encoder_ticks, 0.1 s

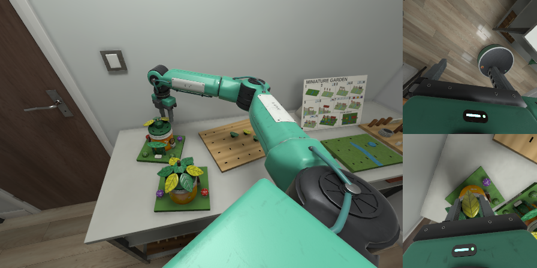R joints 87 40 -84 78 -94 94 -69, 699 -287 158, 1 -1 -100, -96 -28 0, 46. L joints 31 114 -18 121 115 -92 21, 359 503 314, 0 0 -100, 0 -100 0, 110. Torso joints 598. Base. Head -38 42. Camera 120 -50 595, 58 -46 -67, -61 -79 0
3038,2506,1097,2930,980,3114,1258,46,2405,3347,1838,3424,3361,1004,2286,110,598,0,0,2048,1616,2527

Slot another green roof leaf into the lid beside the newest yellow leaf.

3051,2509,1102,2933,987,3129,1257,45,2406,3348,1837,3424,3361,1004,2286,110,598,0,0,2048,1617,2527
